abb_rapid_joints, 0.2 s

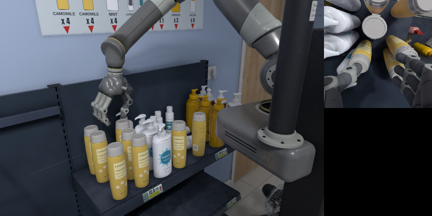R joints -20 38 27 97 -36 50 -67, 523 396 261, 9 10 -99, -34 94 6, 71, tips 0 -48 176, 30 47 178, 0 47 178, -30 46 178. Torso joints 892. Base. Camera -368 568 601, 86 -38 -33, -41 -91 -3
MoveAbsJ [-19.6,37.7,27.3,96.9,-35.7,50.2,-66.6], vmax, fine, tool0;
g_MoveTo 71.4;
Set_thumb [0.0,-47.7,175.8];
Set_index [30.3,46.5,177.8];
Set_middle [0.0,47.1,178.2];
Set_ring [-30.3,46.3,178.1];
Set_torso [891.5];
Set_base [0.0,0.0,0.0];

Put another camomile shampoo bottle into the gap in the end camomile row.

MoveAbsJ [-19.9,40.3,23.4,91.1,-35.1,58.9,-63.1], vmax, fine, tool0;
g_MoveTo 73.2;
Set_thumb [0.0,-50.0,175.8];
Set_index [30.3,46.8,177.8];
Set_middle [0.0,46.1,178.1];
Set_ring [-30.3,46.7,178.1];
